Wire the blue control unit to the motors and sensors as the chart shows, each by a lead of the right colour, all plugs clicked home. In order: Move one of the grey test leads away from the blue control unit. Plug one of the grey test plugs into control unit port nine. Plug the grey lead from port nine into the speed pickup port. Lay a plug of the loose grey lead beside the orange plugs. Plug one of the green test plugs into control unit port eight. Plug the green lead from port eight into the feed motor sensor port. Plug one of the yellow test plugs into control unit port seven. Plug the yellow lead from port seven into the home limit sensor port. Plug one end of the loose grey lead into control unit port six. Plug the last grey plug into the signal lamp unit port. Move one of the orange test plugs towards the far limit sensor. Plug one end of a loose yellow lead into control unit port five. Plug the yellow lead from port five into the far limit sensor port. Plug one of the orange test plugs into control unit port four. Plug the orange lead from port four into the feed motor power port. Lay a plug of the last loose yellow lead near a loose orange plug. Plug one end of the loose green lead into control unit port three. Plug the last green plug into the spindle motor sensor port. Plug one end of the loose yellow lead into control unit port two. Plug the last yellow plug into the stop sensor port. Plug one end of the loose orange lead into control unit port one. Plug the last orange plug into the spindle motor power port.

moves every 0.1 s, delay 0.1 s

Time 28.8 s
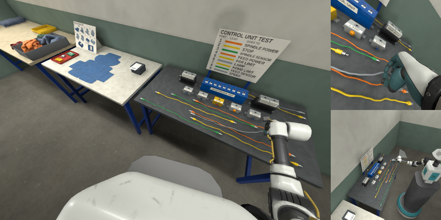C555 R655660323500600500564500576000t517535607i519550608m506545564r490542557l478541552e596613237 E515554

R486526509
R487525510
R488523509
R489521507
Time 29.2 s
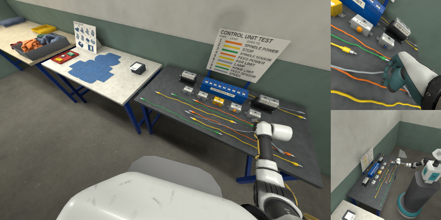C555 R650673328500600500565500576000t517535607i519550608m506545564r490542557l478541552e587618244 E515554

R493513505
R496505502
hold
hold
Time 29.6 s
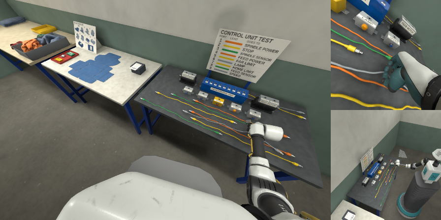C555 R648677329500600500565500576000t517535607i519550608m506545564r490542557l478541552e585618246 E515554

hold
hold
hold
R501498499
hold
